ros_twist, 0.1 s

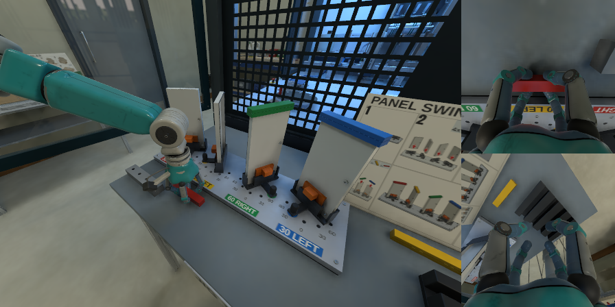R 345 -328 217, 0 0 -100, -98 21 0, 36, tips 0 -24 123, 25 0 123, 0 25 123, -25 0 123. L 372 279 9, 0 -1 -100, -57 82 0, 27, tips 0 20 122, 21 0 123, 0 -20 123, -21 0 123. Base. Head 25 37. Camera 155 37 376, 73 34 -60, 42 -91 0

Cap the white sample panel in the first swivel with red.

right_twist: {linear: {x: 0.000, y: 0.000, z: 0.000}, angular: {x: 0.00, y: 0.00, z: 0.00}}
right_gripper: {position: 0.037}
right_thumb: {thumb_x: 0.000, thumb_y: 0.000, thumb_z: 0.000}
right_index: {index_x: 0.000, index_y: 0.000, index_z: 0.000}
right_middle: {middle_x: 0.000, middle_y: 0.000, middle_z: 0.000}
right_ring: {ring_x: 0.000, ring_y: 0.000, ring_z: 0.000}
left_twist: {linear: {x: 0.019, y: 0.009, z: 0.102}, angular: {x: 0.04, y: 0.13, z: 0.08}}
left_gripper: {position: 0.012}
left_thumb: {thumb_x: 0.000, thumb_y: 0.000, thumb_z: 0.000}
left_index: {index_x: 0.000, index_y: 0.000, index_z: 0.000}
left_middle: {middle_x: 0.000, middle_y: 0.000, middle_z: 0.000}
left_ring: {ring_x: 0.000, ring_y: 0.000, ring_z: 0.000}
cmd_vel: {linear: {x: 0.000, y: 0.000}, angular: {z: 0.00}}
head: {pan: 0.00, tilt: 0.00}
